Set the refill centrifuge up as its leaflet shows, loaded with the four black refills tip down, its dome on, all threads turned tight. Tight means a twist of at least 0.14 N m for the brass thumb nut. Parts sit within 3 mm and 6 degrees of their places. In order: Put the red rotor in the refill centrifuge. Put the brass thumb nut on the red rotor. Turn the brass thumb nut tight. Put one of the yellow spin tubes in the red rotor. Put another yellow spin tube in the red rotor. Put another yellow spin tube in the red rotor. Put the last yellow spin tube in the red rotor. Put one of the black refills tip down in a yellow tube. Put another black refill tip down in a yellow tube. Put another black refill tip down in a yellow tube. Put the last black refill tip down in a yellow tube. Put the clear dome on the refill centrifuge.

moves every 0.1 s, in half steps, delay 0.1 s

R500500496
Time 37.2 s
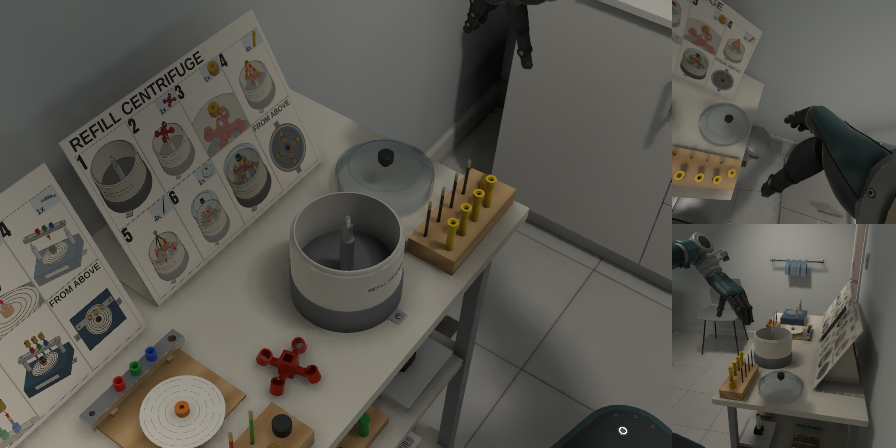C547 R562712543500600500437500578096t515488623i521606624m504606625r487607622l472604602e642672575

Rm500498500
Ri498500500m500481499r500489501l500498501
R499498498i496500500m500456485r500458494l502476507
Ri495500500m502445462r502437467l506446496
Rm502460457r503450448l507439468
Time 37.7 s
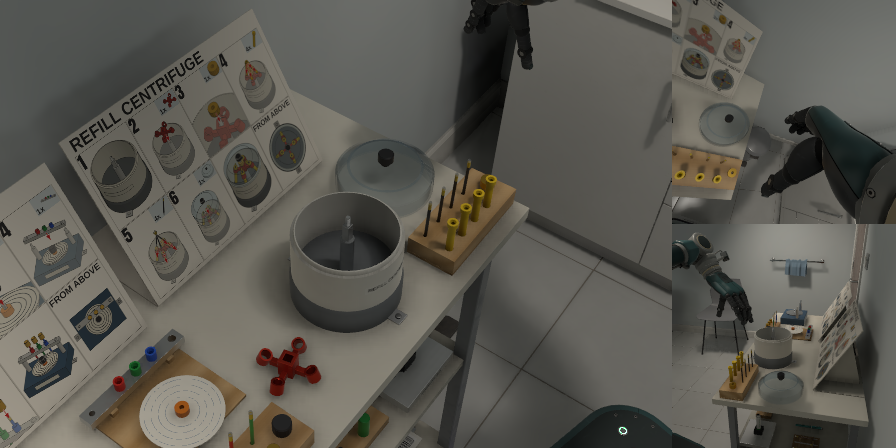C547 R562712543500600500437500578091t515488623i519605624m504583622r487589622l472597606e642672575

Ri498500500m502483470l505462455
Rl501489465
Rm500499494l500500486
Rm500500495r500501495l501500495
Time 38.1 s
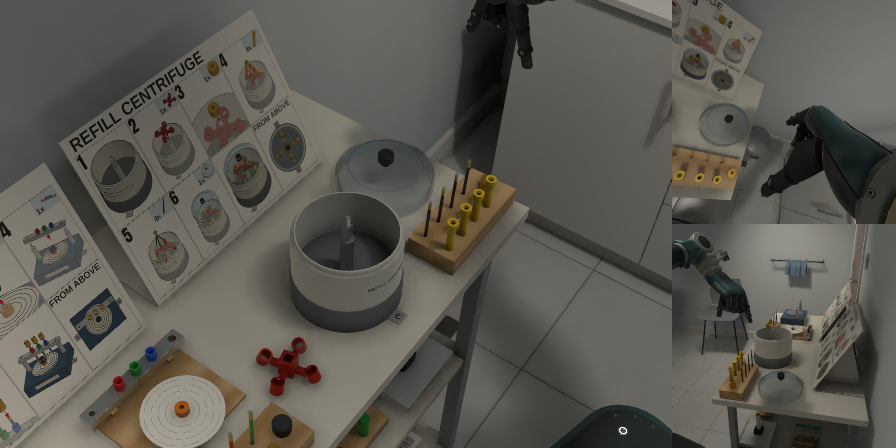C547 R562712543500600500438500578072t515488623i516605624m506544579r490539571l479537566e642672575

Rl501501497 B500502500
Rr500500498l501501499 B499508501
Rr500500499l500501499 B497516501
B495525502
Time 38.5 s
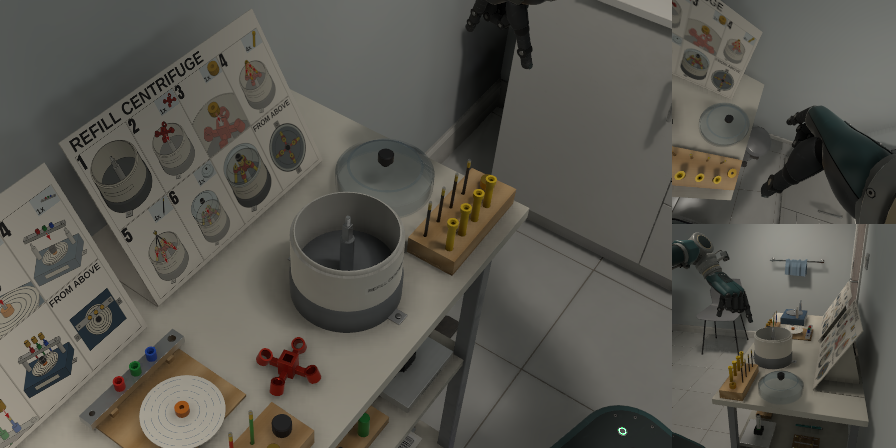C547 R562712542499600500437500578072t515488623i515606624m506544574r490540567l479538560e642672574

B493533503
B492541504
B491548504
B490554504
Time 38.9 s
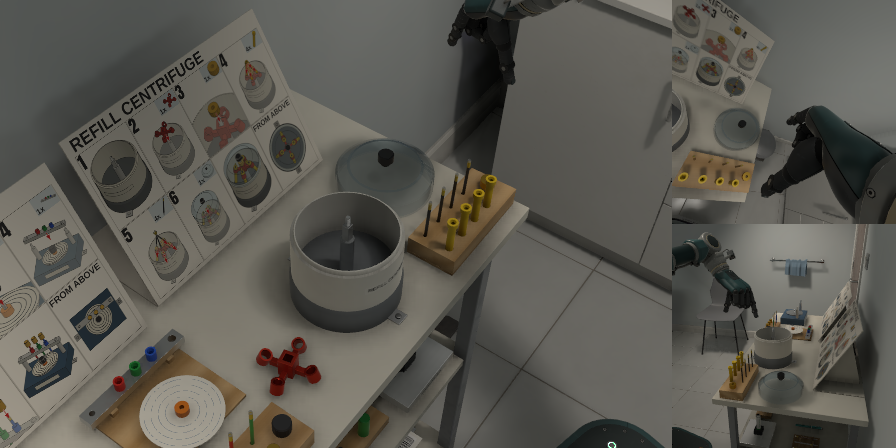C547 R552712532499600500437500577072t515488623i515606624m506544574r490540566l479539560e632672565

B489559504
B488564505
B487567505
B487570505
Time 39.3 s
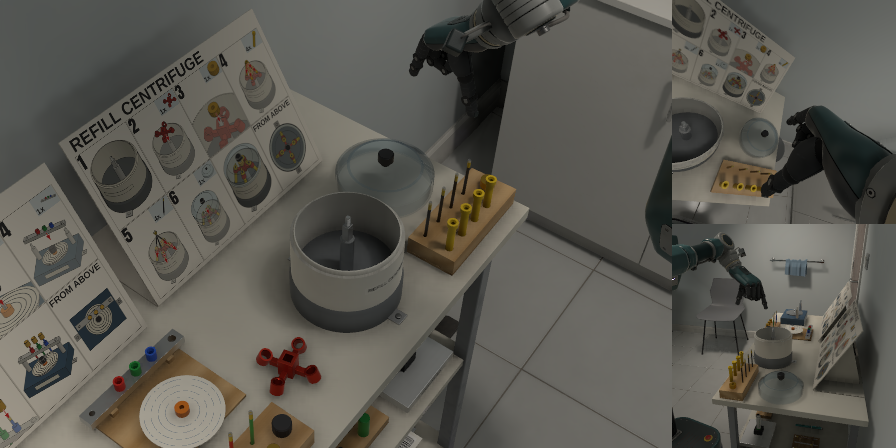C547 R536712512499600500436500577072t515488623i515606624m506544574r490540566l479539560e615672546

B486571505
B486572506
B486572506
B487571506
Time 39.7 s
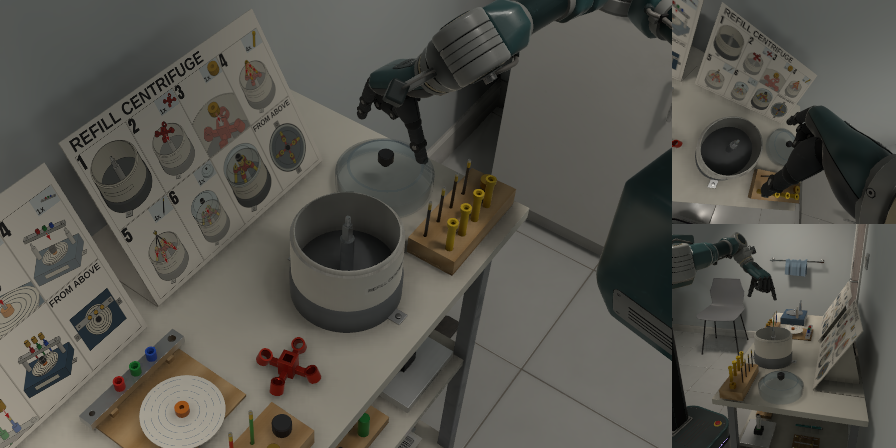C547 R516712488500600500435500576072t515488623i515606624m506544574r490540566l479539560e595672523

B487568505
B488565505
B489560505
B490555505
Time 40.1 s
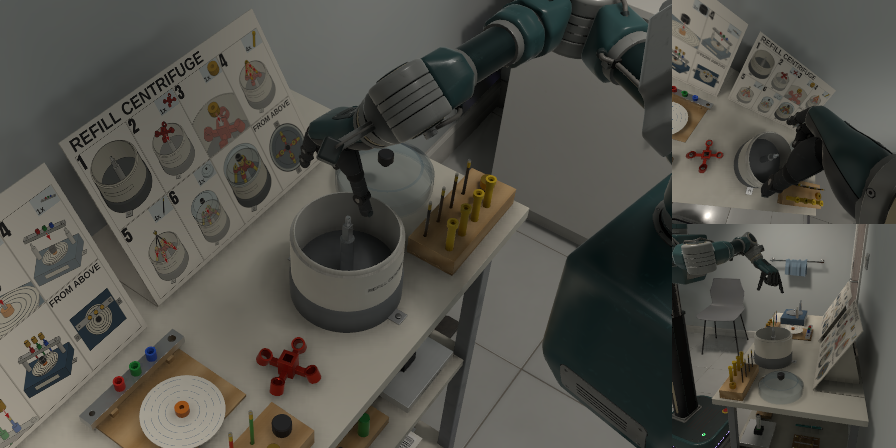C547 R497712464500600500434500575072t515488623i515606624m506544574r490540566l479539560e576672501

B490549504
B491543503
B493536503
B495528502
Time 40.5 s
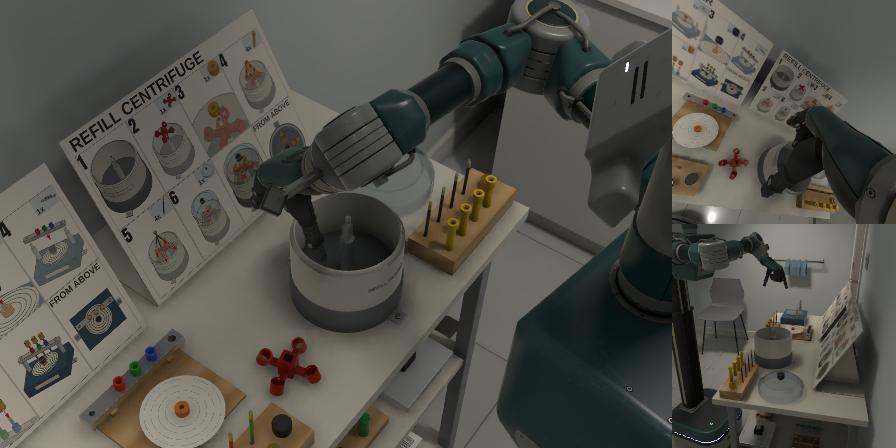C547 R483712447500600500433500574072t515488623i515606624m506544574r490540566l479539560e562672484

B497519501
B498510501
hold
hold
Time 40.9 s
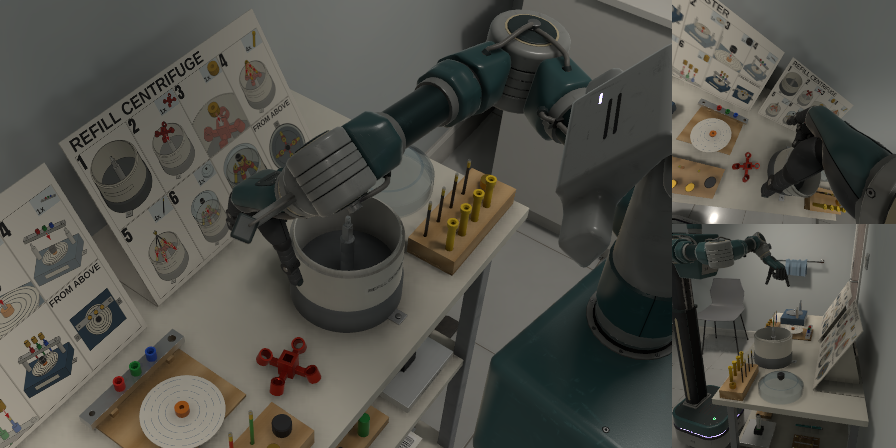C547 R477712439500600500432500574072t515488623i515606624m506544574r490540566l479539560e556672477

hold
hold
hold
hold
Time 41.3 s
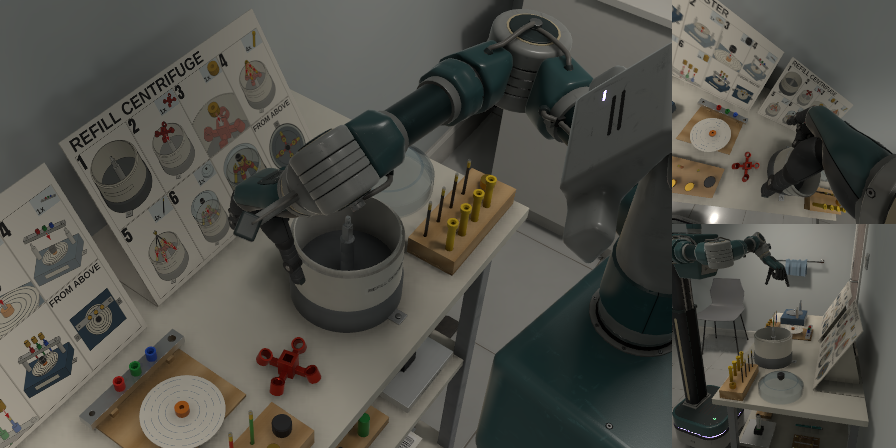C547 R478712440499600500432500574072t515488623i515606624m506544574r490540566l479539560e556672477

R500500496
R500504491496500500500
R500510485489500500500e505502502
R500514476481500502500e508502507
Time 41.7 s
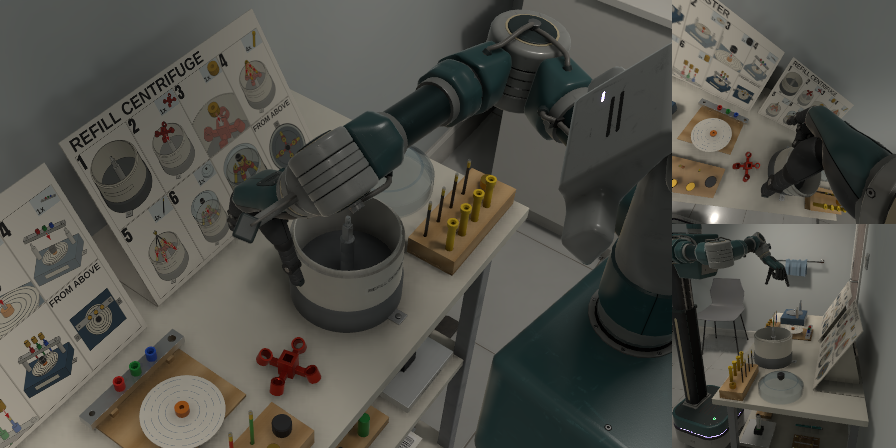C547 R478712439500600499432500574072t515488623i515606624m506544574r490540566l479539560e556672477

R501518469475500503500e513502505
R503522459469502503500e513508505
R504524450464504503500e515510509
R506524440455504503500e517510508
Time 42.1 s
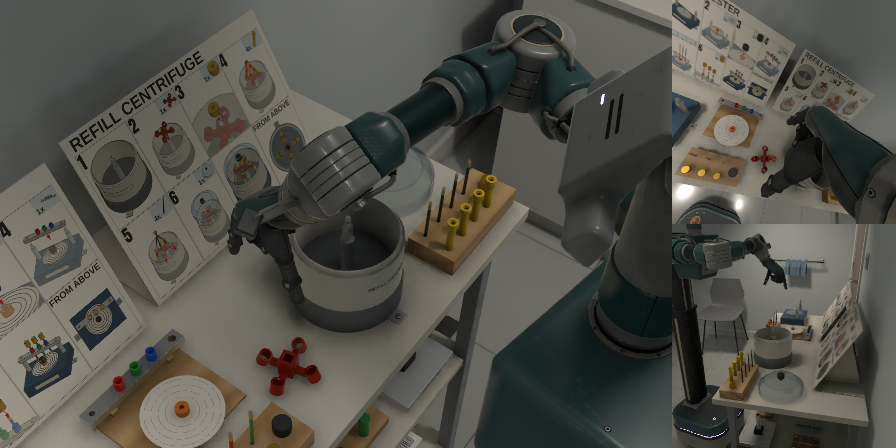C547 R478716432498598483433512573072t515488623i515606624m506544574r490540566l479539560e558672478

R507522433448508502500e522508510
R509516428441512500500e524510509
R509504423435516501500e526512508
R510496421427522498500e531510510
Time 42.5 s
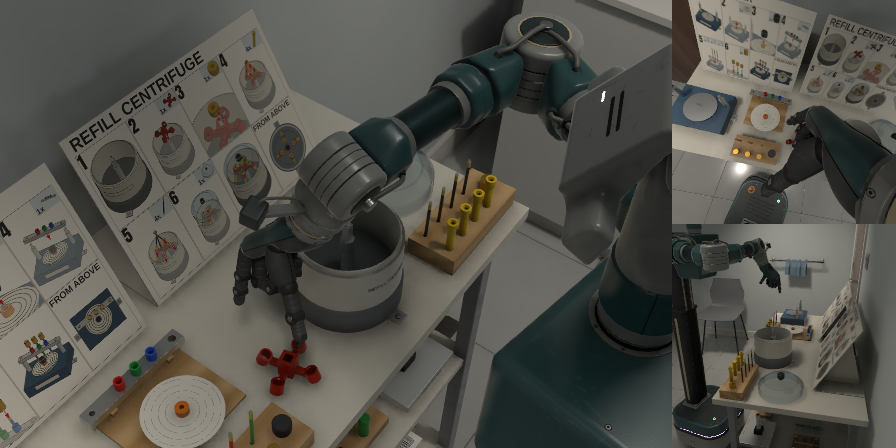C547 R480720419496587450436536568072t515488623i515606624m506544574r490540566l479539560e561674479

R508482422421528494500e534512511
R503468424413534491500e533512509
R495452432406542486500e533512509
R488438444400550477500e527510505
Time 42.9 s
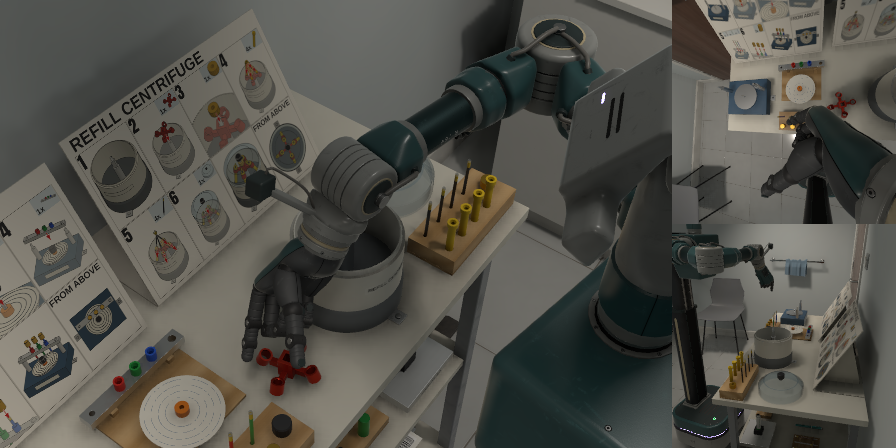C547 R481716402485549414450571549072t515488623i515606624m506544574r490540566l479539560e567676481

R478426462394556469500e524510504
R467418484389560463500e521506503
R458420508385564455500e519504502
R450428529386564448500e514504502
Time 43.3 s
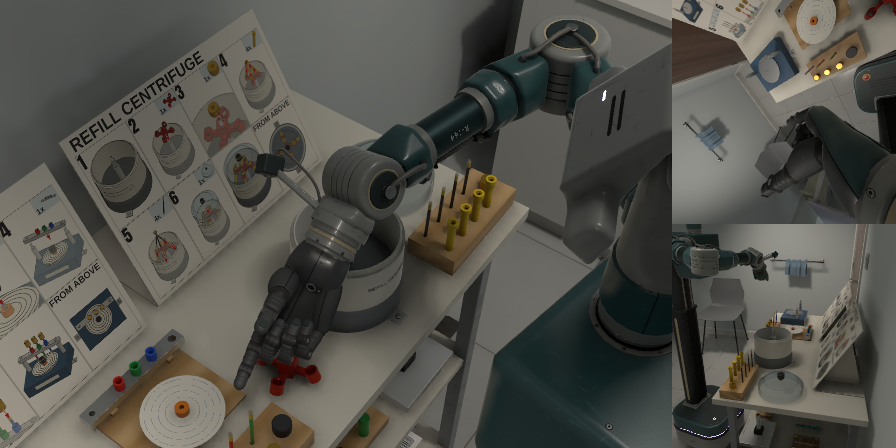C547 R476699394454488412478598499072t515488623i515606624m506544574r490540566l479539560e571677482

R446442546387562444500e512502503
R447460562386562442500
R448476574387562439500
R455494580387560439500
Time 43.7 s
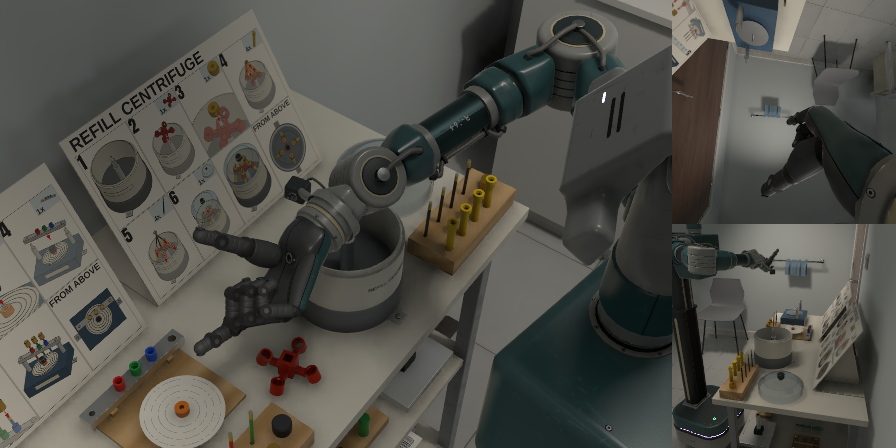C547 R464686405414464464498573431072t515488623i515606624m506544574r490540566l479539560e573676483

R461514584390560442500
R473532585393562443500
R483546583396562446500
R495556577400562449500e505498502
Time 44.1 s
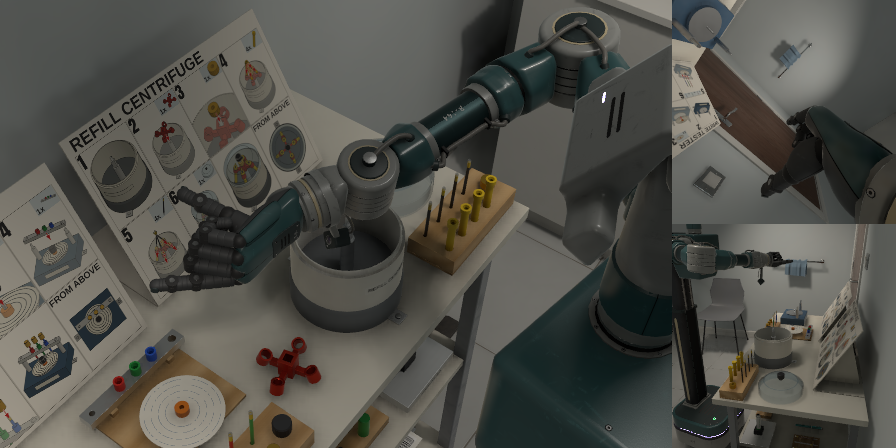C547 R455689424402501521479508403072t515488623i515606624m506544574r490540566l479539560e574674483

R507566569406564453500e503498501
R518570560411564455500e501494502
R529574549419564458500e501494502
R536570541426562459500
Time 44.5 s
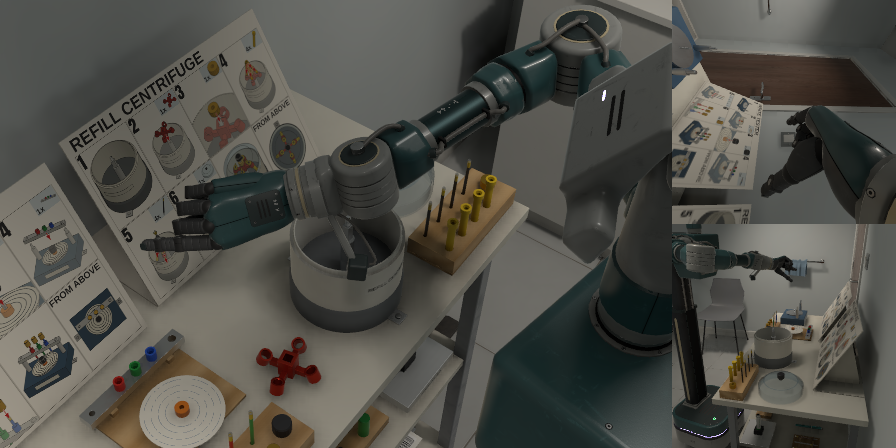C547 R456704440428556540435465433072t515488623i515606624m506544574r490540566l479539560e574674483

R543566531434560462500
R546562523442558465500
R547556516450554468500
R547546512458550471500
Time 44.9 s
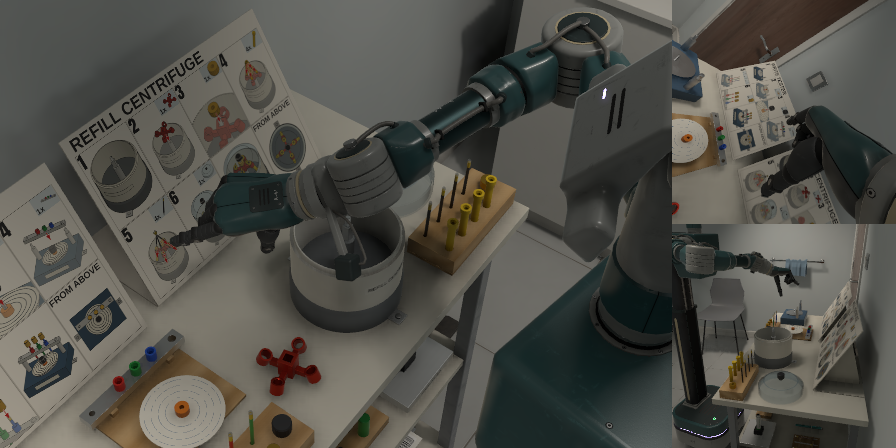C547 R466720448463589528407467485072t515488623i515606624m506544574r490540566l479539560e575675483

R545540506463544473500
R540534502470540476500
R535528500475534478500
R530520498481528482500
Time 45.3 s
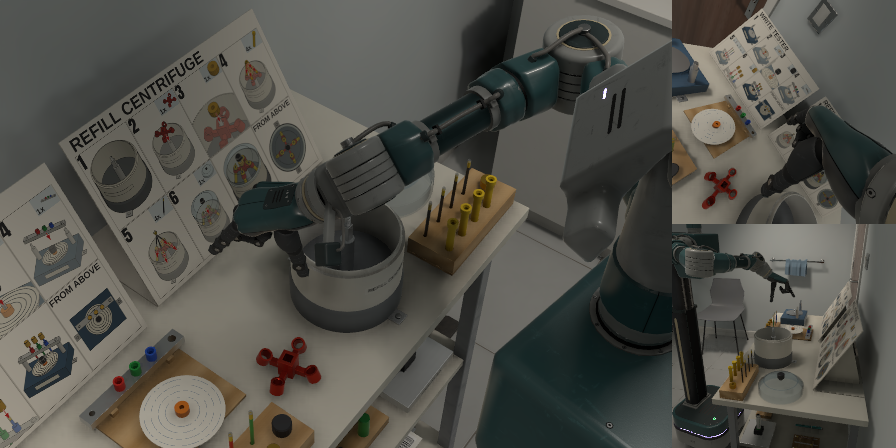C547 R476729449488599510404486523072t515488623i515606624m506544574r490540566l479539560e576678483

R523514498487520486500
R516510497493514490500
R510504498
R503500497499502498500
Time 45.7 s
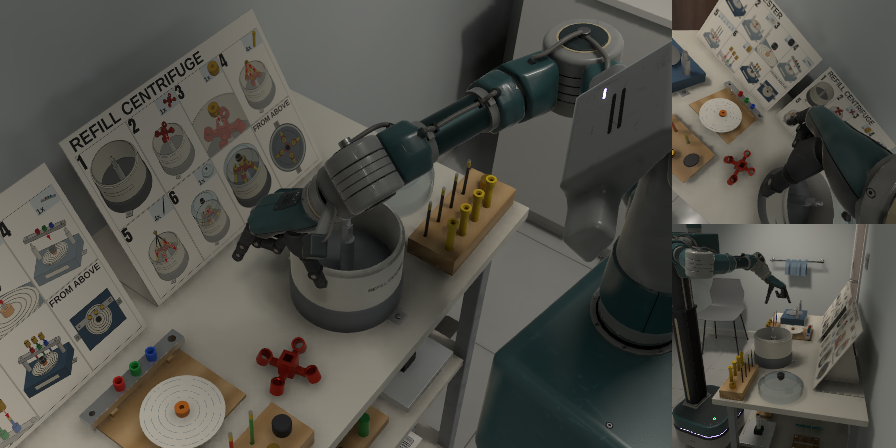C547 R481733449499600501408499539072t515488623i515606624m506544574r490540566l479539560e576679483

hold
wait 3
R500500496
R499498494
hold
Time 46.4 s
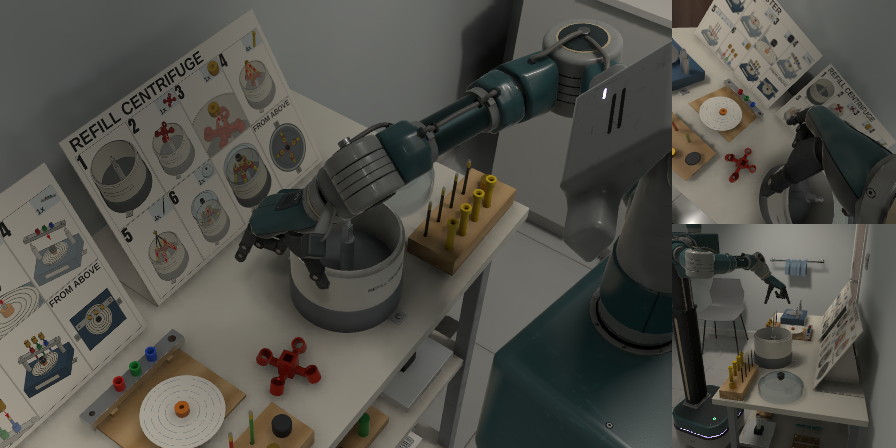C547 R482733449500600500408500539072t515488623i515606624m506544574r490540566l479539560e576679483

R500498496
hold
hold
R499544498t500501500i500499500
R499586498t500506502i500494502
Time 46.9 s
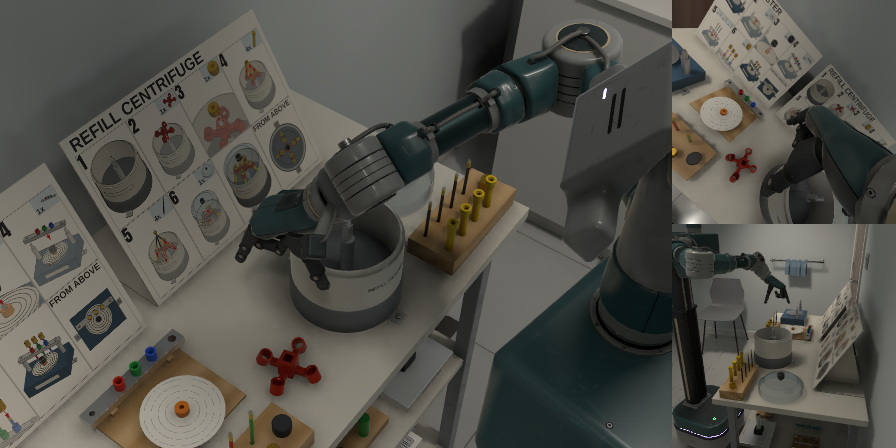C547 R482733449500600500408500539072t515488623i515606624m506544574r490540566l479539560e575679483

R501616497t500511501i500489501
R501612497t500515501i500485501e500556491
R503606497i500488500
R500596496t500510500i500489500
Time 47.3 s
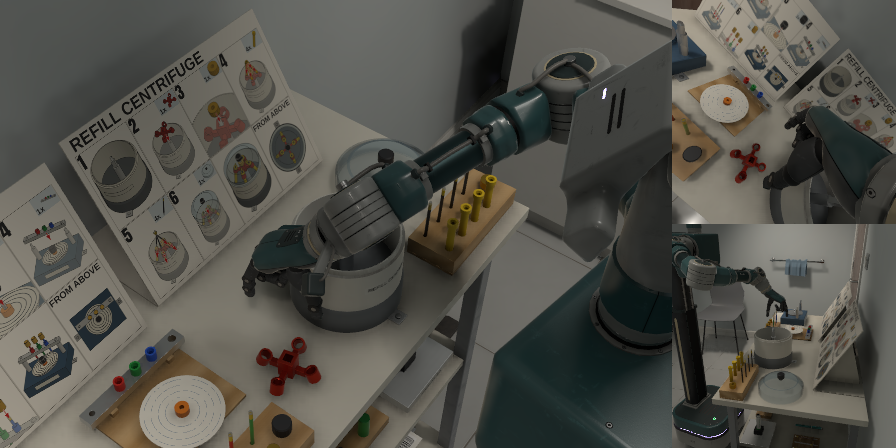C547 R482753449500600500408500539054t515499625i515593626m506544574r490540566l479539560e575690481

R500584496t500512500i500488500
R501570497t500512500i500489500
R501542497t500510500i500490500
R501520497t500508500i500495500
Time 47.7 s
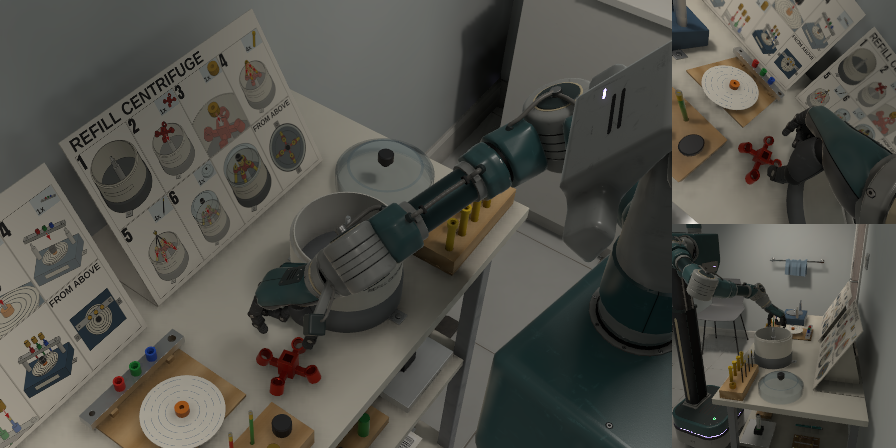C547 R482770449500600500408500539033t515513625i515578626m506544574r490540566l479539560e575700479

Rt500501499i500496499
Rt501511498i501485497m500500498r500500498l500500498
Rt500502500i499499500m501500500r499500500l500500499
Rt500509499i500493499m500500499r500500499
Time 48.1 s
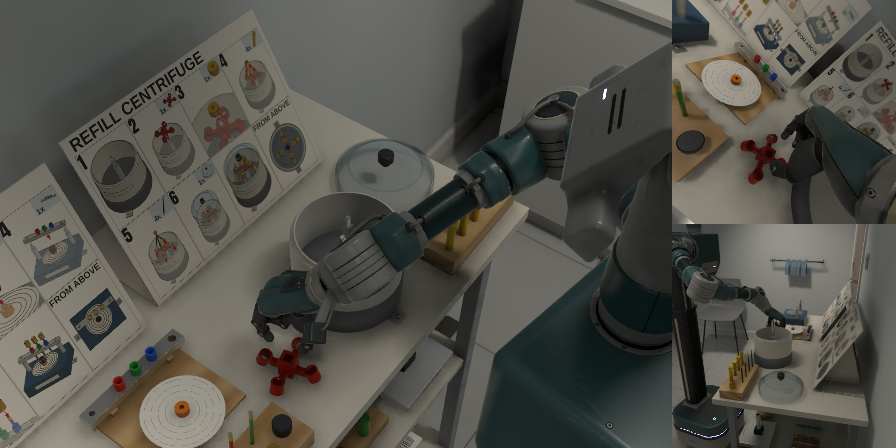C547 R482773449500600500408500539021t515521624i516569625m506544574r490540566l479539560e575702478

Rt499497501i499507501m500500501r500500501l500500501
R501510497e497500499
R503532497e498510496
R505544496
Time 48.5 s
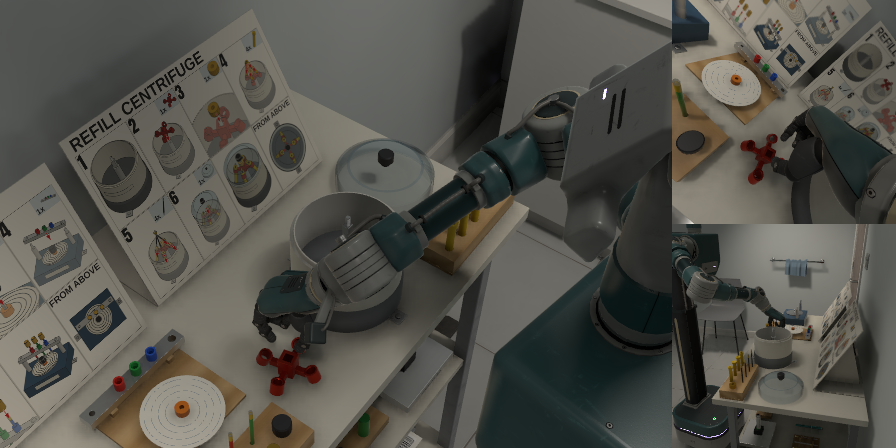C547 R482773449500600500408500539019t515523624i515570625m506543574r490540566l479539560e575701478

R505540496
R502528499t500507500i500496500
R501526497
R501520497i500496500
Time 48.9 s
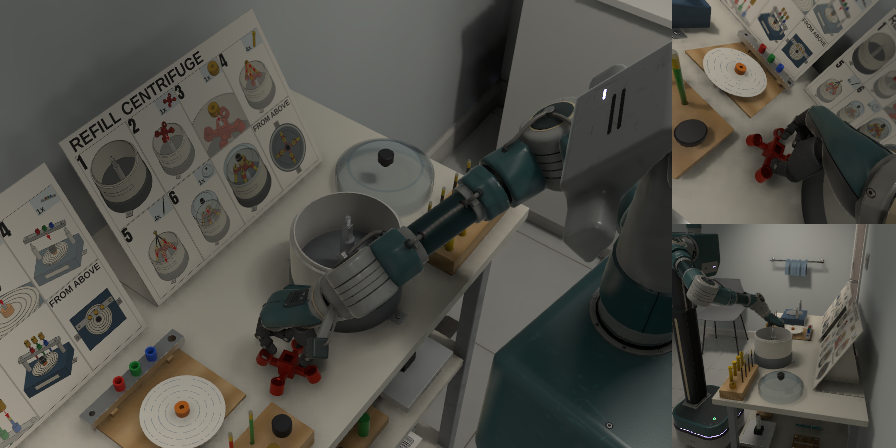C547 R483781449500600500408500539020t515523625i515571625m506543574r490540566l479539560e575705477

Rt500505500i500496500
Rt501500500i500496500
Rt500499500i500496500
Ri500496500
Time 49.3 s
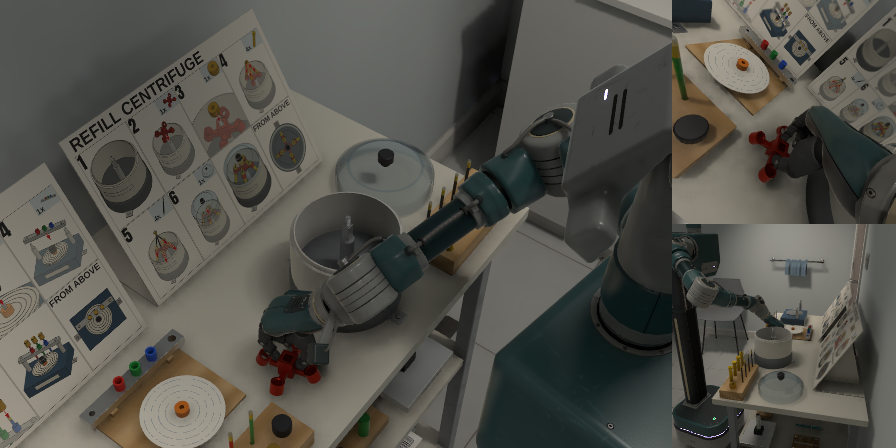C547 R483784449500600500408500539012t515528625i515566625m506543574r490540566l479539560e575707476

Ri500495500
Ri500497500
R501500497t501508498i501495498r500500499l500500499
R501486497t502515496i502489496m500500497r500500497l501500497
R501466497t502520494i503484494
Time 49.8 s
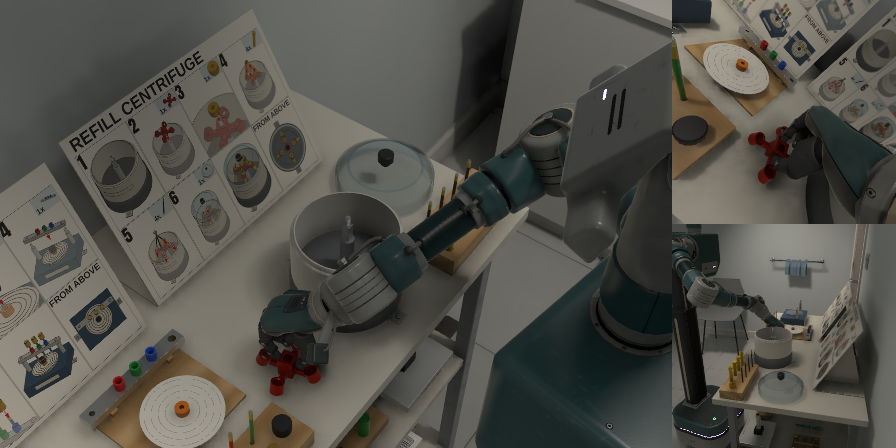C547 R483783449500600500408500539011t515527625i515563626m506543574r490540566l478539560e575707476

R499432498t501518495m500500497r500500497l501501497e503460516
R499408498m500500497r500500497l501501497e505448520
R497392499m500500497r500500497e503438521
R500392500t502516495m500500497r500500497l500500498e506438519
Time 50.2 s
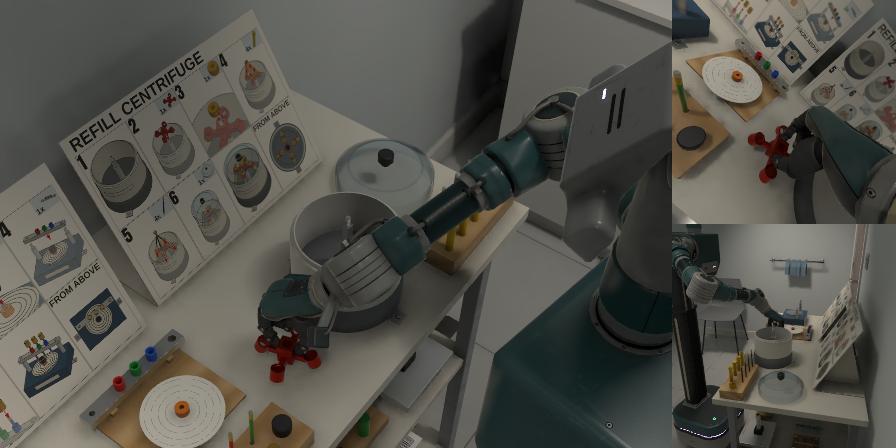C547 R483772449500600500408500539009t514530624i516563625m506544570r490540562l479540556e575700479

R505394506e512440517
R511398515m500500497r500501497l500500498e523440516
R522410534499504498500e537446514
R529424550500508500500e549452511
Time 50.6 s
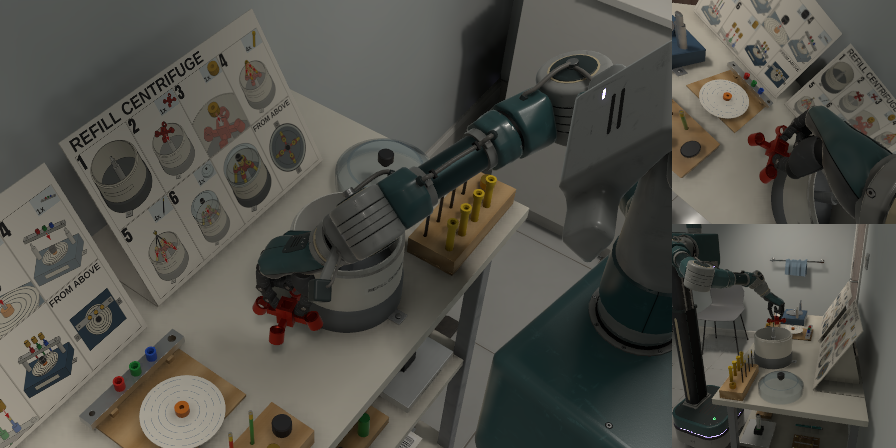C547 R484751451500600500408500539009t514530624i516563625m507544567r490540559l479540553e578688482

R538444564500514500500t503516495m500501497r499501499l500501499e561466508
R543462571500516500500e561476503
R545480576499518498500e564482502
R547490580499518498500r500501499l500501499e563490498
